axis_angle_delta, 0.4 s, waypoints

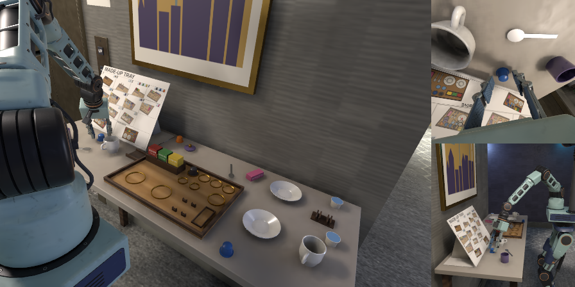R 478 539 34, 27 33 -91, -77 64 0, 51. Base. Camera -70 -339 521, 77 43 -46, 53 -84 10

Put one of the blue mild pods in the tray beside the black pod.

position: 0.0 0.0 0.1; gripper: 2.3
base: 0.0 0.0 0.0
